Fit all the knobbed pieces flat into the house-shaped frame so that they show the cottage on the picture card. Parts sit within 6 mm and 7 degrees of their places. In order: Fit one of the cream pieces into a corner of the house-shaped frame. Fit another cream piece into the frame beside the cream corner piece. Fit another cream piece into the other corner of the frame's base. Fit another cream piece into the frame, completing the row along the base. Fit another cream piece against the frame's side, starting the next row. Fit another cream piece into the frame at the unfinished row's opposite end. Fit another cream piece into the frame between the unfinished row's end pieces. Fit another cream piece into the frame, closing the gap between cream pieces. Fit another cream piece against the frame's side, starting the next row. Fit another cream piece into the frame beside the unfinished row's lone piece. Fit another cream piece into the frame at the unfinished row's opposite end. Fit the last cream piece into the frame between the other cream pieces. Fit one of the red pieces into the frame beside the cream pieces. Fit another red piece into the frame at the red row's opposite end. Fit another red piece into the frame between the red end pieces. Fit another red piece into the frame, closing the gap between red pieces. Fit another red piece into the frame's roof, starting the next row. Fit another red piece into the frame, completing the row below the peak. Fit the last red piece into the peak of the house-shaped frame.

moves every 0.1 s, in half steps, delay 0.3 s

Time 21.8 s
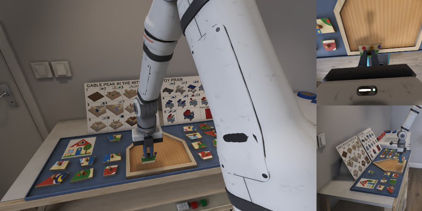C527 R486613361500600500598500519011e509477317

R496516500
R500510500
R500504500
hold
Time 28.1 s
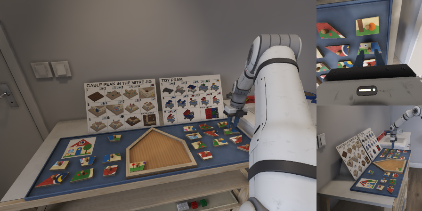C527 R603622421500600500598500518030e571514350

R500508500
hold
hold
hold
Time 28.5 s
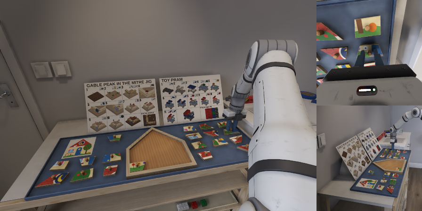C527 R602627422500600500598500518021e572517351

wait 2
R499488498
R497472497
R486446493
R467432483
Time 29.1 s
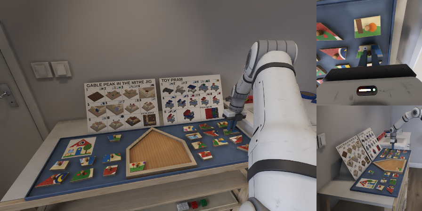C527 R603626422500600500598500518011e572517351

R437442467
R413466451
R398488444500498500500
R395494443
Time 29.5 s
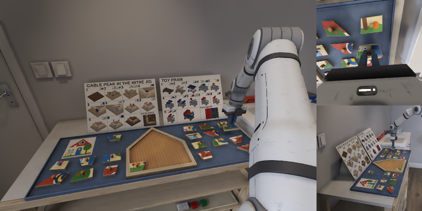C527 R598616419500600500598500518011e569510348

R395498443
R395498443
R395500443
R395498443
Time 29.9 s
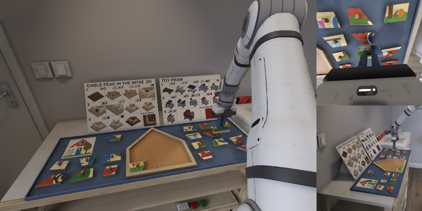C527 R578614409501600500598499519011e559496342

R395498443501498502500
R395498443
R395500443
R395500443
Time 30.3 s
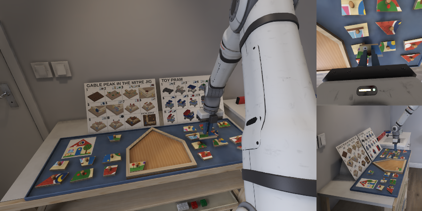C527 R557614397501600500598499519011e548488336

R395498443
R397498442
R395498443
R395500443499498503500
